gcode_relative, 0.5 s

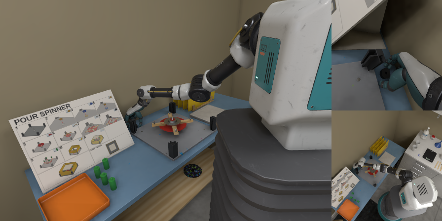R 501 -559 19, 0 1 -100, 100 1 0, 45, tips 14 17 125, 24 77 126, 7 77 125, -10 40 67, -22 39 60. Base. Camera 265 404 573, 5 -90 -44, -100 -2 -5

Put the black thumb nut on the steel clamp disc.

G91 G1 X0.0 Y0.0 Z0.0 A0.0 B0.0 C0.0 S14.7
M100 (thumb) 0.6 11.8 -2.4
M100 (index) -0.7 -9.0 -1.1
M100 (middle) 0.1 -6.6 -0.1
M100 (ring) 0.1 0.7 -1.6
M100 (little) 0.4 0.5 -1.0
